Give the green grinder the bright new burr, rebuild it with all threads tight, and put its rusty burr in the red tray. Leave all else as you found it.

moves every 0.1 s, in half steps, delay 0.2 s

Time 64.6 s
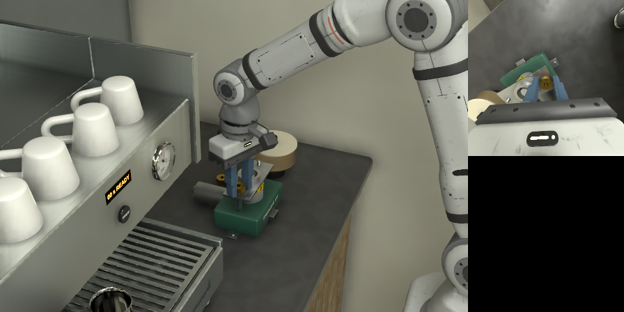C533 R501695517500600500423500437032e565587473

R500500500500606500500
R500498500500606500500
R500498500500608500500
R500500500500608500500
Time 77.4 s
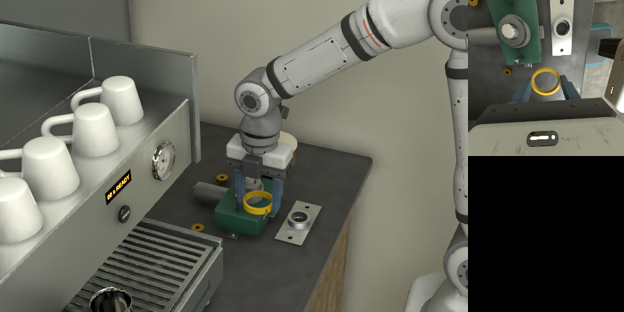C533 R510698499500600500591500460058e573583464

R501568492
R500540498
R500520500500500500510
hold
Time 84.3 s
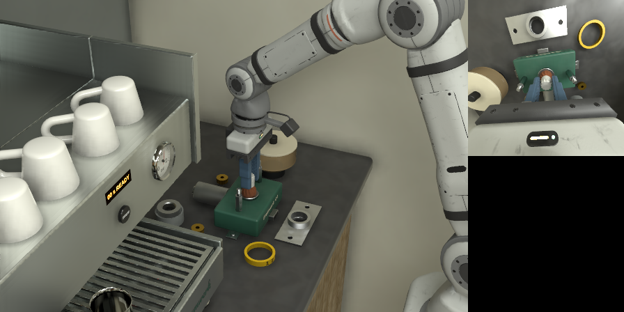C533 R506699530501600500453500412022e564589479

hold
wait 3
R500500500500450502500
R500500500500400500500
R500500500500380500500
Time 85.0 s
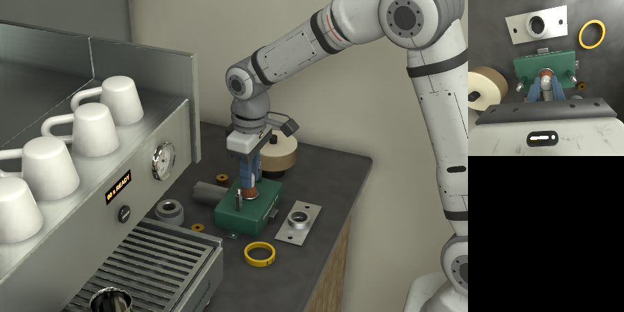C533 R506699530500600500466500406021e564589479

R500500500500380500500
R500500500498380500500
R500500498498380500500
R500500498498378500500
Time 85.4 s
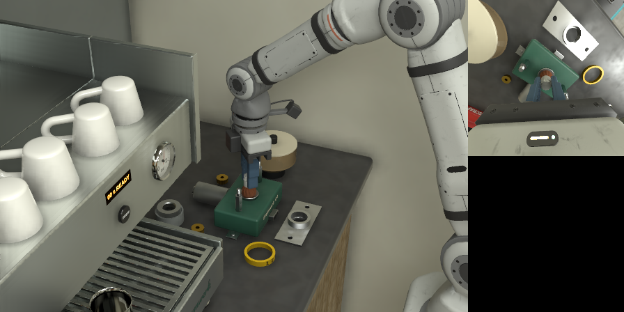C533 R506699530500600500542500409021e564589479

R500500498498378500500
R501500496498380500500
R503500496498380498500
R503500496500378498500
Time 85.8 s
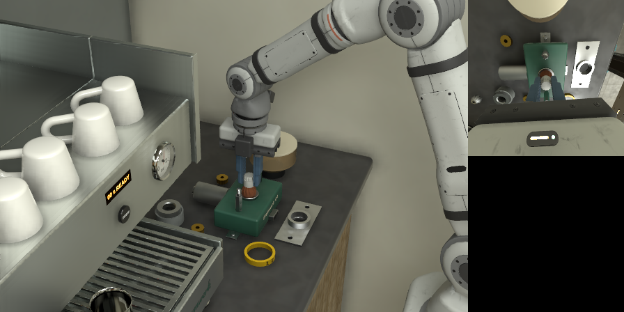C533 R506699530499600500599501487021e564589479

R503500496500378498500
R503500496498380498500
R505500497498380498500
R505500497500378498500
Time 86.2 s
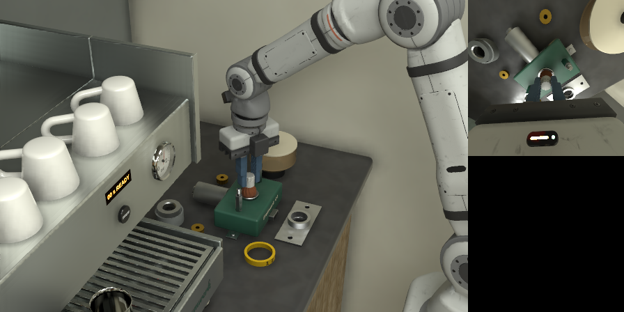C533 R506699530499600500572500569021e564589479

R505500497500378498500
R504500499500380498500
R506500499500380498500
R506500499500378498500
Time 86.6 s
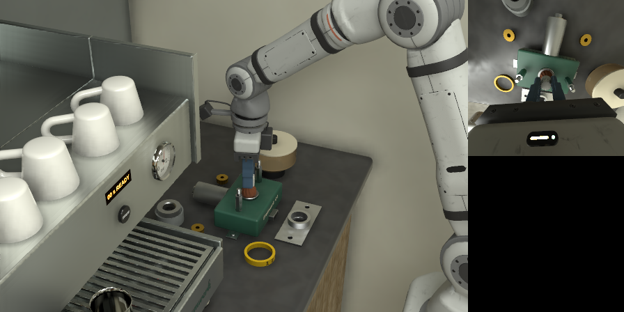C533 R506699530499600500502500600021e564589479

R506500501500378498500
R506500501500380498500
R504500501500380498500
R504500501500378498500
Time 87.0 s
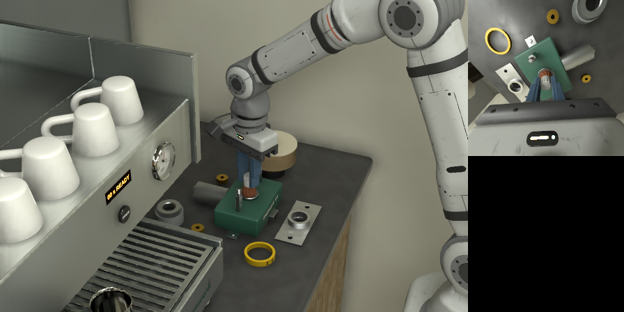C533 R506699530499600500423500564021e564589479

R504500503500378498500
R504500503500380498500
R502500502500388498500
R502500502500428500500
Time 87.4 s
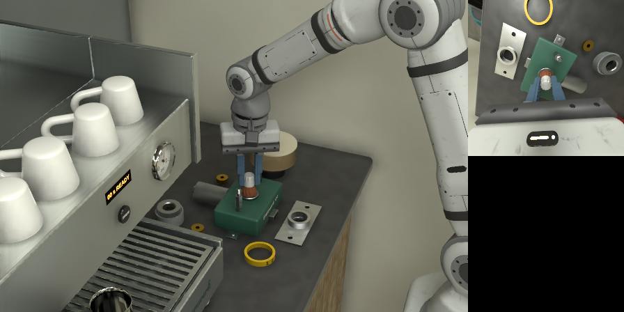C533 R506699530500600500402499480021e565589479

hold
R502500502502496500500
hold
hold
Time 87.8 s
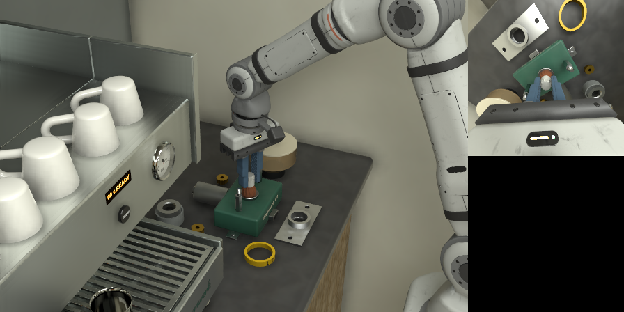C533 R506699530500600500419500441021e565589479

R502500502500506498510
R502500502500520498500
R502500502502558500500
R500500500502596500500
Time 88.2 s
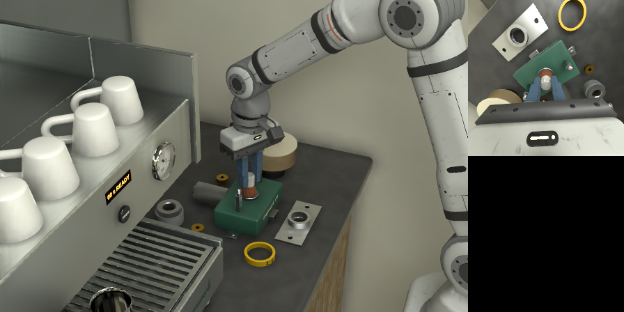C533 R506699530500600499416500446029e564589479

R500500498500616500500
R500500500500618500500
R500500500500618500500
R500498500500620500500
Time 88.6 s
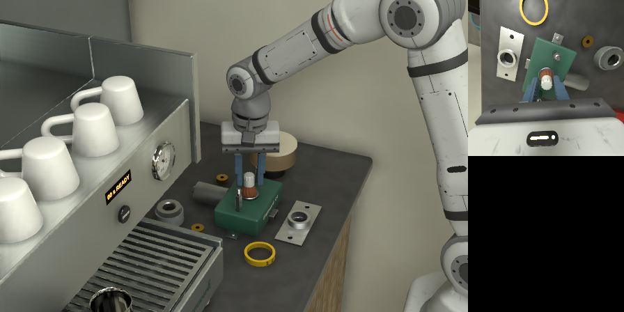C533 R506699530500600500400500510031e565589479

R500500500500620500500
R500500500500618500500
R500500500500618500500
R500500500500618500500
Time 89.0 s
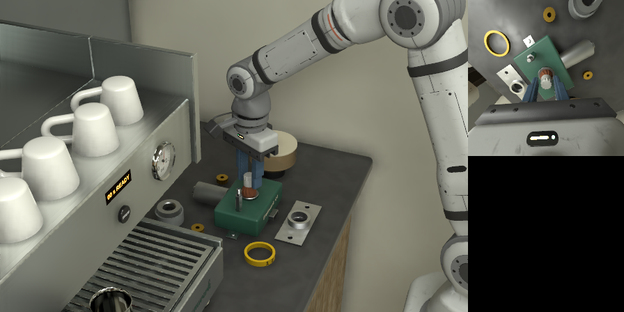C533 R506699530500600500444500583031e565589479

R500500500500620500500
R500500498500620500500
R500500498500618500500
R500498500500618500500
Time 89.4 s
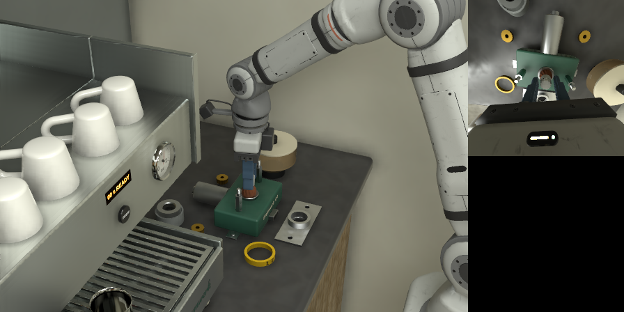C533 R506699530500600500539500592031e565589479

R500498500500618500500
R500500500500620500500
R500500500500620500500
R500500500500618500500
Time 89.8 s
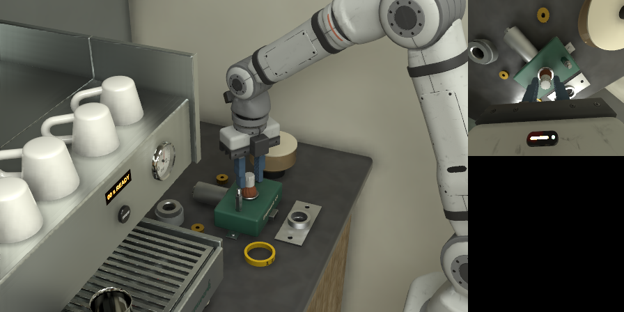C533 R506699530500600500596500529031e565589479

R500500500500618500500
R500500500500618500500
R500500500500620500500
R500500500502620500500
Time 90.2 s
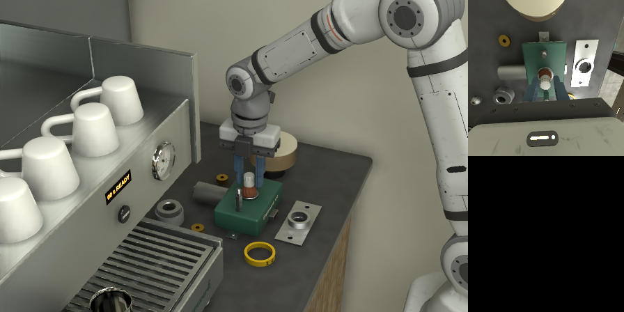C533 R506699530500600500589500454031e564589479

R500498500502618500500
R500498500500618500500
R502500500500618500500
R500500500502612500480
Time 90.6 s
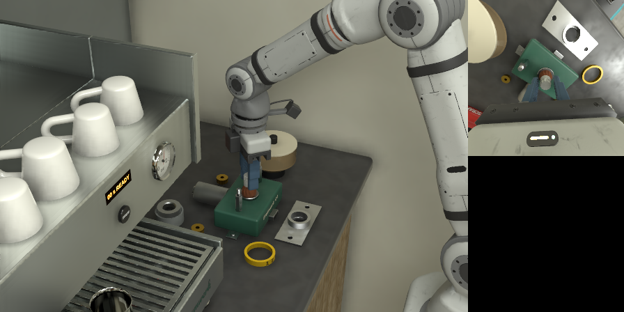C533 R506699530500600500510500401031e564589479

R500500500502576500500
R500500500500528500500
R500500500500462500500
R500498500500408500500
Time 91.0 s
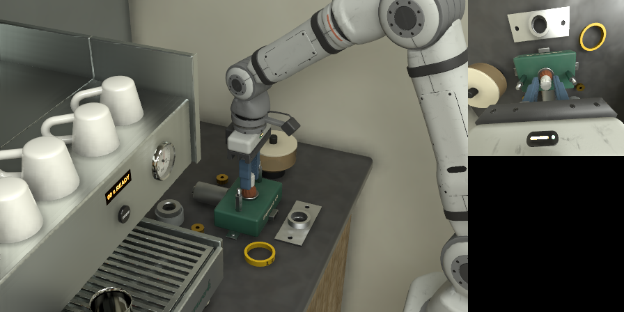C533 R506699530500600500456500410025e564589479

R500498500500384500500
R500498500500380500500
R500498500498378500500
R500498498498378500500
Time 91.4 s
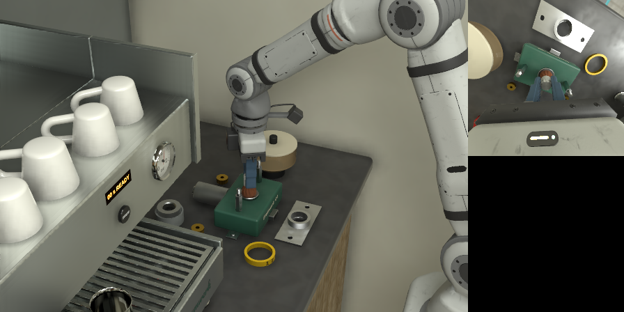C533 R506699530500600500520500402020e564589479

R500498498498378500500
R500498498498380500500
R501498496498380500500
R503498496498378498500
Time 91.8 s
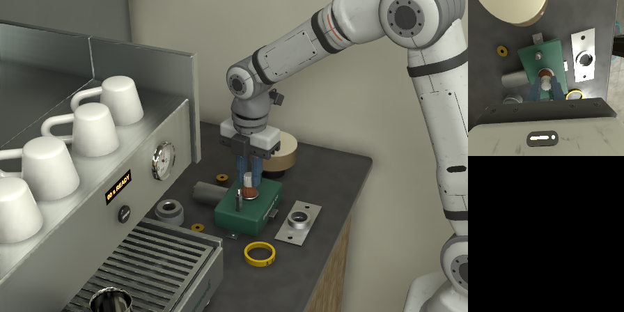C533 R506699530499600500594501465020e565589479

R503498496498378498500
R503498496498380498500
R503498496500380498500
R505498497500378498500
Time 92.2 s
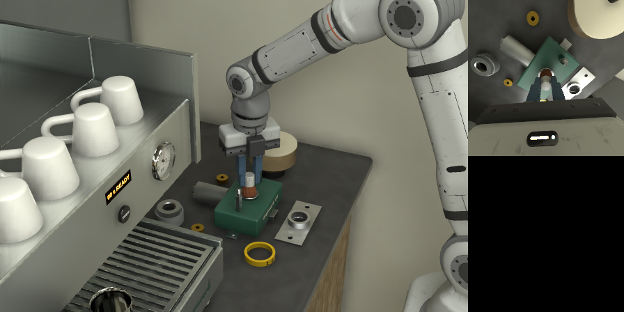C533 R506699530499600500586501551020e565589479

R505498497500378498500
R504498499500380498500
R504498499500380498500
R504498499500378498500
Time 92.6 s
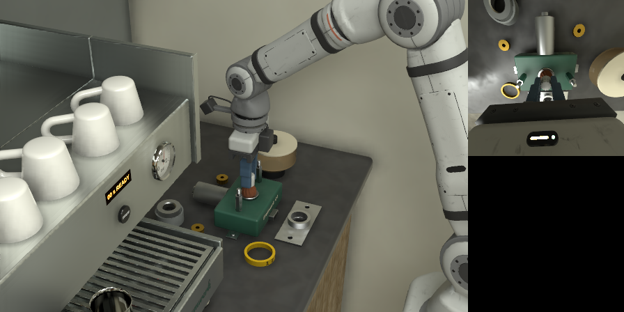C533 R506699530499600500524500597020e565589479

R506498499500378498500
R506498501500378498500
R504498501500380498500
R504498501500380498500
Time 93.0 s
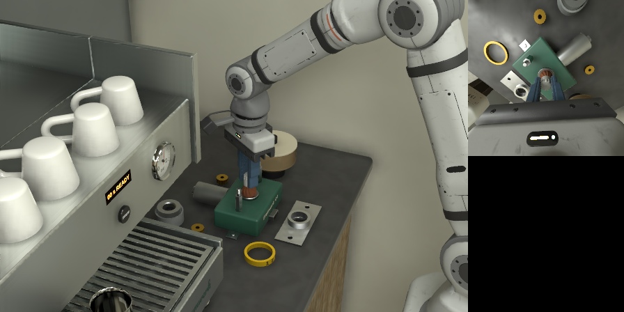C533 R506699530500600500431500572020e564589479

R504498501500378500500
R504498503500378500500
R504498503500380500500
R502498502500388500500
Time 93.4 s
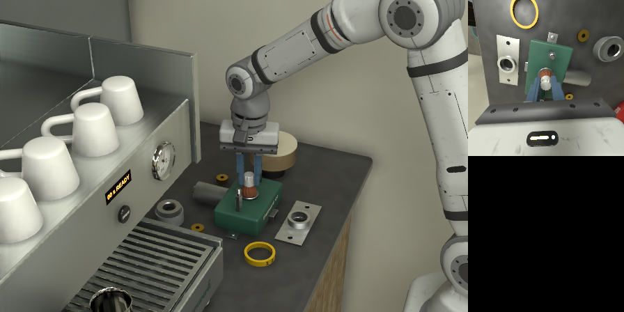C533 R506699530500600500400500491020e564589479

R502498502500428500500
hold
hold
hold
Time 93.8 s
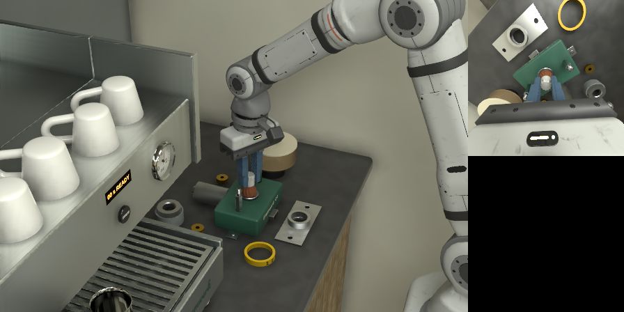C533 R506699530500600500419500441020e565589479

R502500502502506500510
R502500502502518500500
R502500502500558500500
R500500500500598500500
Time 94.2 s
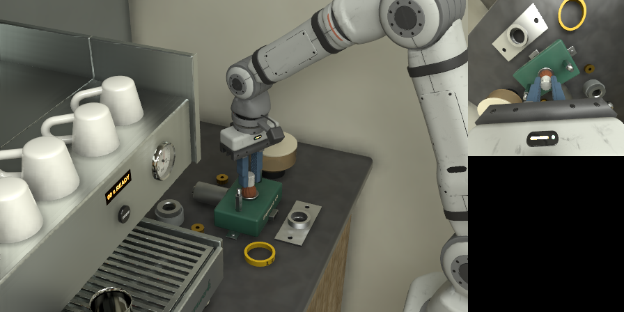C533 R506699530500600500416500445025e565589479

R500500498500616500500
R500498498500618500500
R500498500500618500500
R500500500500618500500
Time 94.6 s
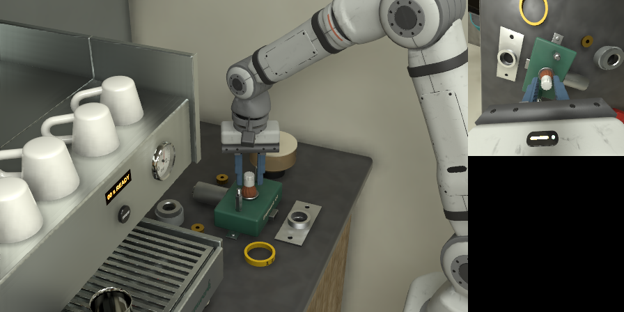C533 R506699530500600500402500521030e565589479

R500500500500618500500
R500500500500620500500
R500500500500620500500
R500500500500618500500
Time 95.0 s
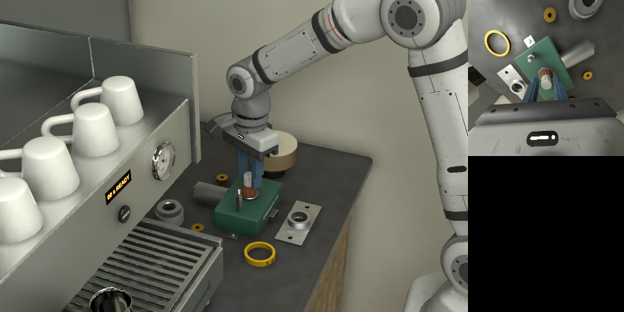C533 R506699530500600500454500589030e565589479

R500500500500618500500
R500500500500618500500
R500500500500620500500
R500498500500620500500
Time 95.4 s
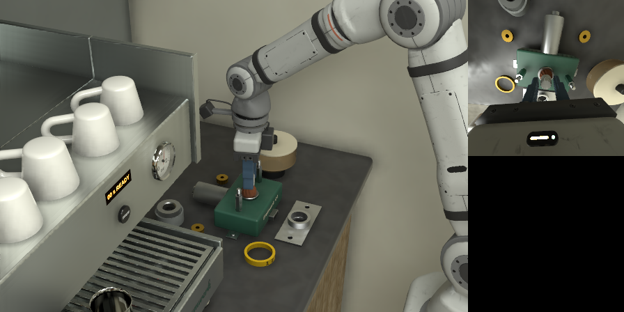C533 R506699530500600500539500592030e565589479

R500498500500618500500
R500500500500618500500
R500500500500618500500
R500500500500620500500
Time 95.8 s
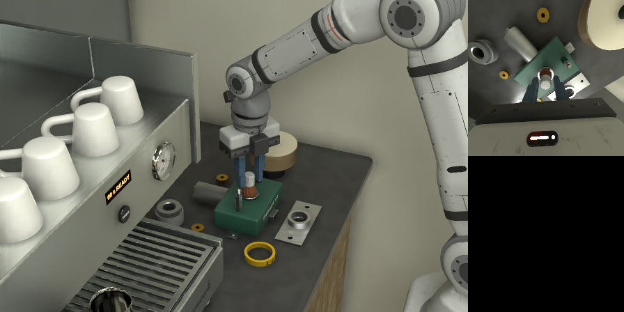C533 R506699530500600500592500539030e565589479

R500498500500620500500
R500500500502618500500
R500500500502618500500
R500500500500618500500
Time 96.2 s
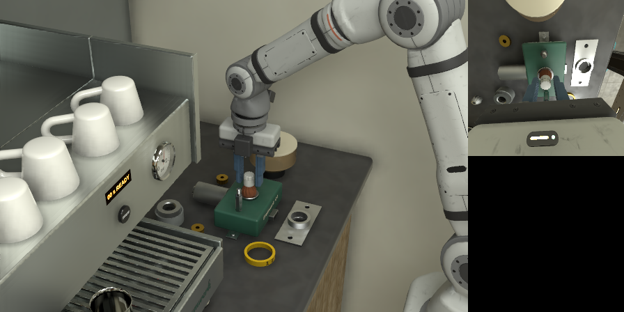C533 R506699530500600500583500444030e564589479

R502498500500620500500
R502500500502620500500
R500500500502618500500
R500500500500610500481
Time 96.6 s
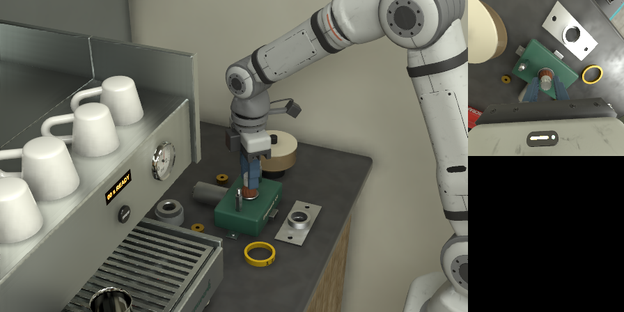C533 R506699530500600500510500400030e565589479

R500500500500576500500
R500498500500528500500
R500498498500462500500
R500498500500408500500
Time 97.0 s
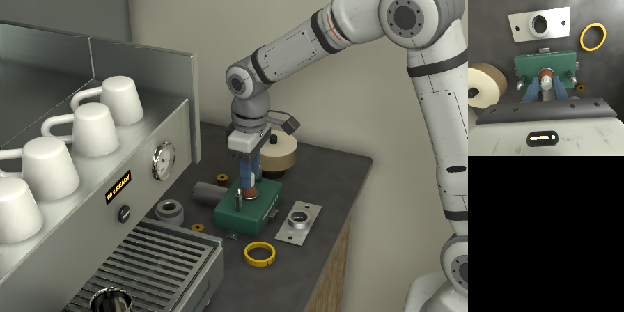C533 R506699530500600500456500410024e564589479

R500498500500384500500
R500498500500380500500
R500498500500378500500
R500498498498378500500
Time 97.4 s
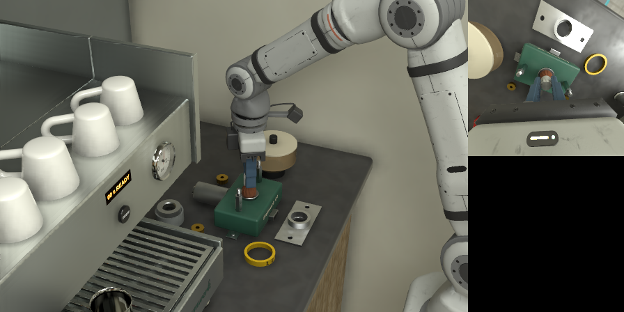C533 R506699530500600500531500405021e565589479

R500498498498378500500
R500498498498380500500
R501498496498380500500
R503498496498378500500
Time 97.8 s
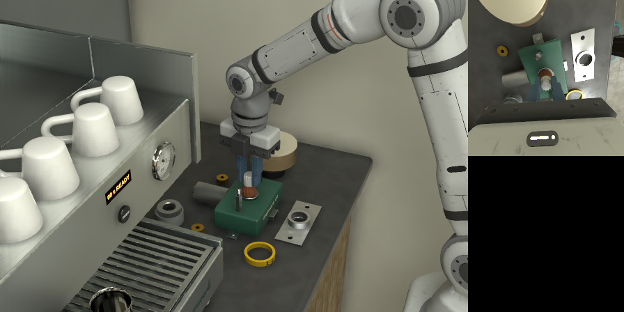C533 R506699530500600500594500465021e565589479

R503498496498378498500
R503498496498380498500
R503498496498380498500
R505498497500378498500
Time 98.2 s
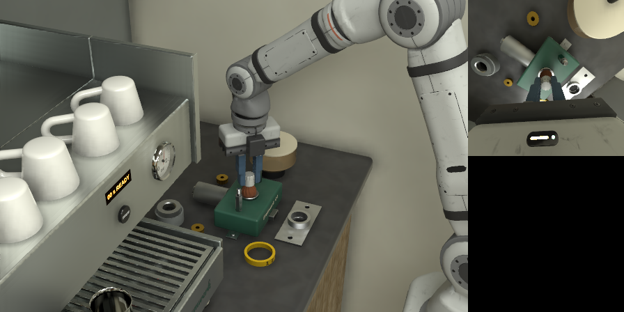C533 R506699530499600500586501551021e565589479

R505498497500378498500
R504498499500380498500
R504498499500380498500
R504498499500378498500
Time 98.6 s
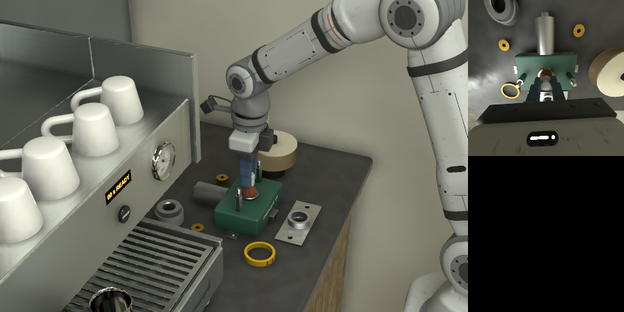C533 R506699530499600500514500599020e565589479

R504498499500378498500
R504498501500380498500
R504498501500380498500
R504498501502378498500
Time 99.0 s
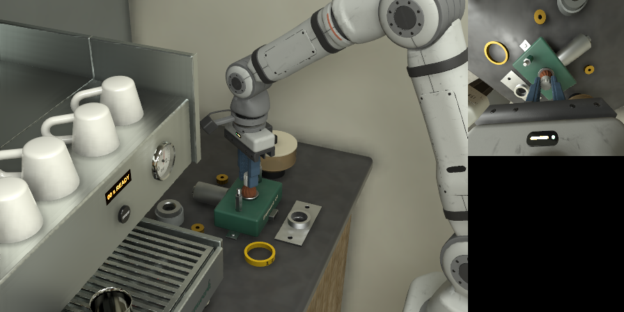C533 R506699530499600499439500580020e565589479

R504498501502378500500
R504498503500380500500
R504498503500380500500
R502498502500386500500
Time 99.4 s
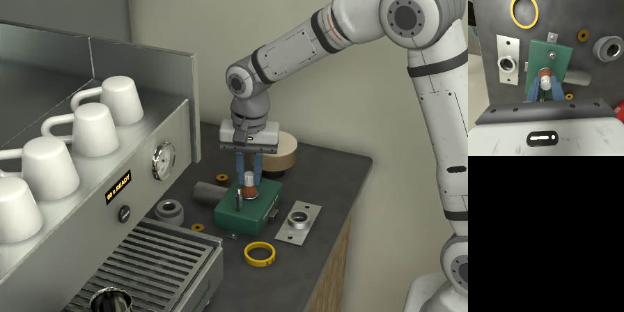C533 R506699530500600500400500491020e565589479

R502500502500428500500
R502500502500474500500
hold
hold
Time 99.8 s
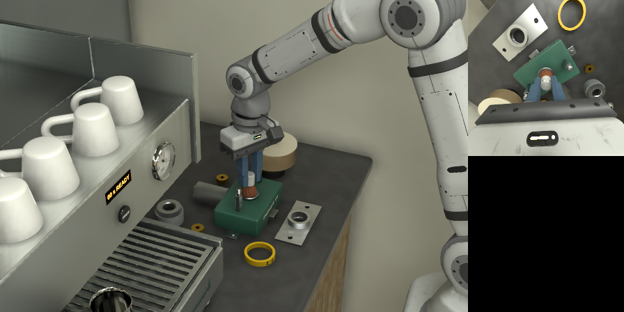C533 R506699530500600500419500441020e565589479

R502500502500506500510
R502500502500520500500
R502500502500558500500
R500500500500596500500
R500498498500616500500
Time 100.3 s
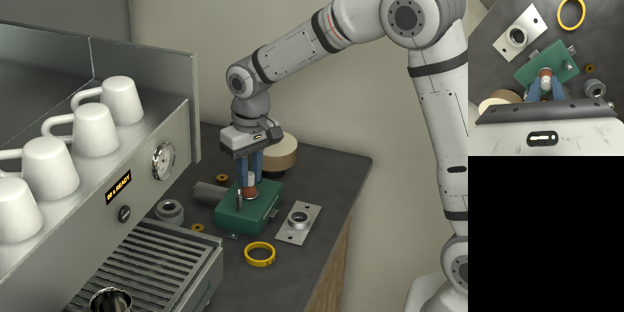C533 R506699530500600500413500450029e565589479

R500498500500620500500
R500500500500618500500
R500500500500618500500
R500500500500620500500
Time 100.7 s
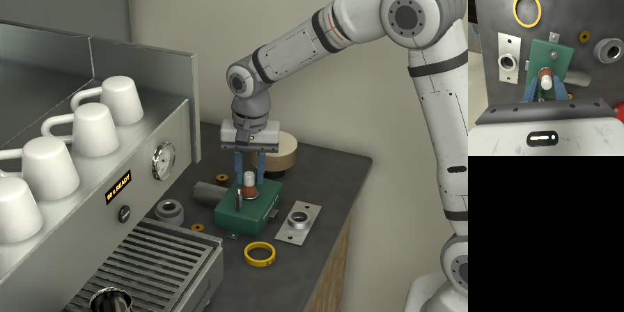C533 R506698530500600500405500532030e565589479

R500500500500620500500
R500500500500618498500
R500500500500618498500
R500500500500618500500
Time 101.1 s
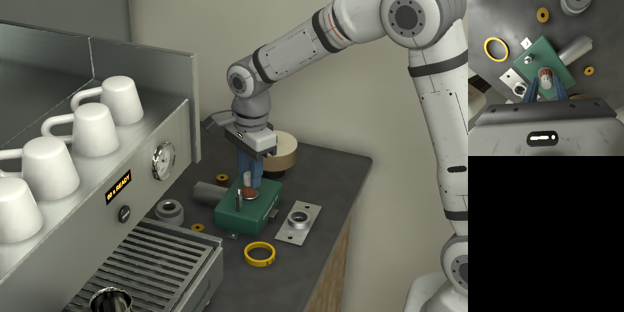C533 R506699530500600500464500593030e565589479

R500500500500618500500
R500498500500620500500
R500498500502620500500
R500500500502618500500
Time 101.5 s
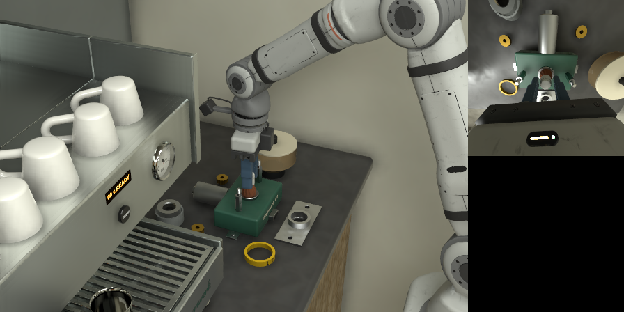C533 R506699530500600500549500587030e564589479

R500500498500618500500
R500500500500618500500
R500500500500620500500
R500500500500620500500
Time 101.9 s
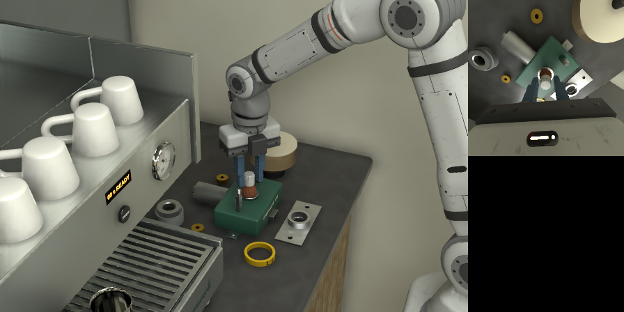C533 R506699530500600500598500518030e565589479

R500500500502618500500
R500498500502618500500
R502498500500618500500
R502500500500618502500
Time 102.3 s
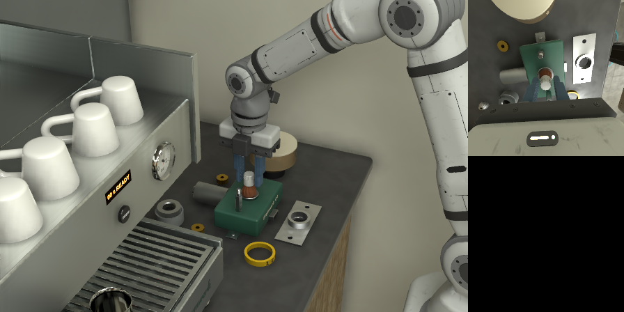C533 R506699530500600500577500436030e565589479

R500500500502620500500
R500498500502620500500
R500500500500612500480
R500500500500576500500
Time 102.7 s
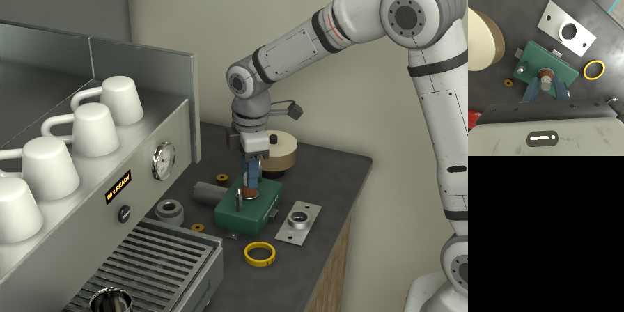C533 R506698530500600500499500400030e565589479

R500500500500528500500
R500500500500462500500
R500500500500408500500
R500500500500382500500
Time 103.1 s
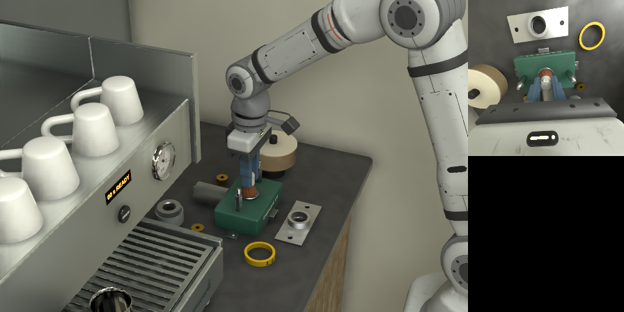C533 R506699530500600500459500409021e565589479

R500500500500378500500
R500500500500378500500
R500500498498380500500
R500500498498380500500
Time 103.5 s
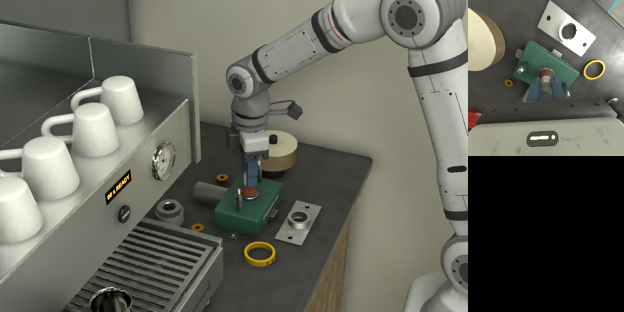C533 R506698530500600500531500405021e565589479

R500500498498378500500
R501500496498378500500
R503500496498380500500
R503500496498380498500
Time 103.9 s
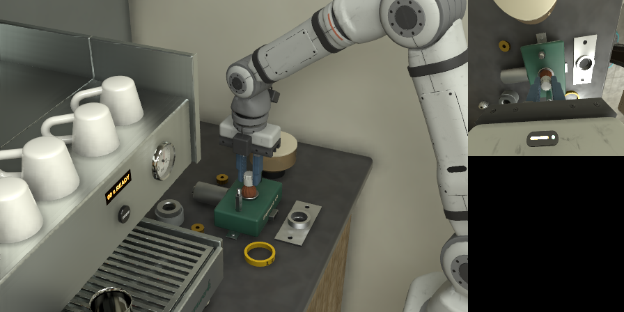C533 R506698530500600500594501465021e565589479

R503500496500378498500
R503500496498378498500
R505500497498380498500
R505500497500380498500
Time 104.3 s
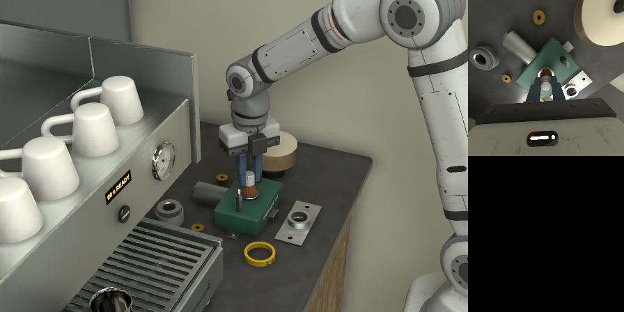C533 R506698530499600500579500561021e565589479

R505500497500378498500
R504500499500378498500
R506500499500380498500
R506500499500380498500
